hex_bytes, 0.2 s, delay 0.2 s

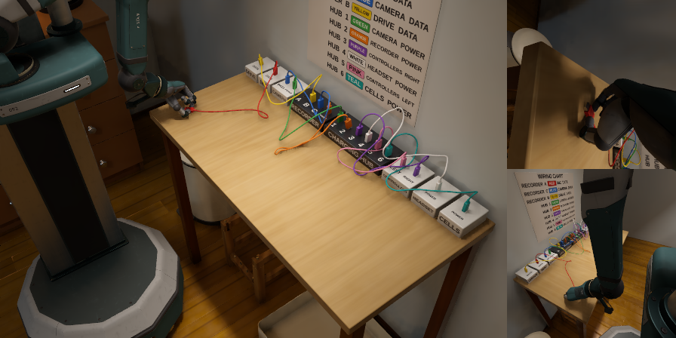R -228 897 1226, 56 82 -15, 27 0 96, 5, tips 18 33 105, 18 61 107, 6 44 66. Base. Camera 897, -3 68 73, 100 5 0

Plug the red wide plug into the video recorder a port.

80C7F1803894930918FFF800800800800800800800800800800800800
